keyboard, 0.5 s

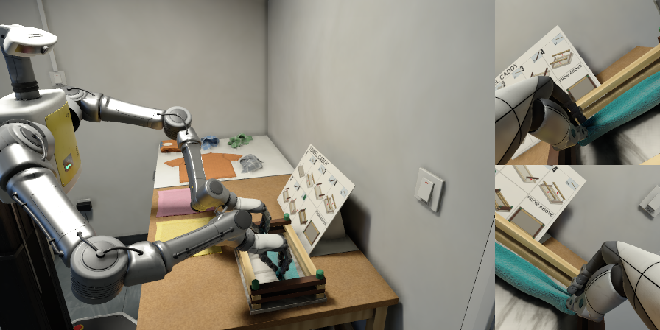R 81 677 824, 30 95 6, 93 -31 18, 2, tips 16 35 134, 23 53 135, 6 53 137, -11 51 131. L 34 681 1018, 31 95 6, -93 31 -19, 2, tips 17 -43 134, 25 -62 135, 6 -61 138, -11 -54 132. Base. Camera 771, -1 39 92, 100 2 0

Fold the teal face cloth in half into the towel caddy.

R> a16 f15 s3 j2 x2 L> a17 f14 s3 j2 x2
